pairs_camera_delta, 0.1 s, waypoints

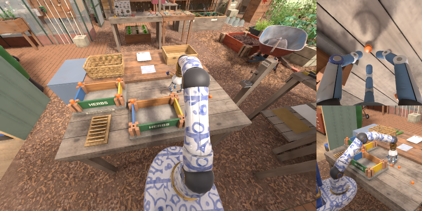R 134 -128 850, -8 57 82, 90 -31 31, 38, tips 0 -27 146, 23 14 147, -23 13 146. Base. Camera 642, 0 -64 -77

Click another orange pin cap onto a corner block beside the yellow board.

position x=+0 y=+0 z=+0 rotation rx=+0.1 ry=+0.0 rz=+0.0 grip=+1 thumb thumb_x=+0 thumb_y=+1 thumb_z=+0 index index_x=-1 index_y=+0 index_z=+0 middle middle_x=-1 middle_y=+0 middle_z=+0 | base forward=+0 left=+0 turn_left=+0.0
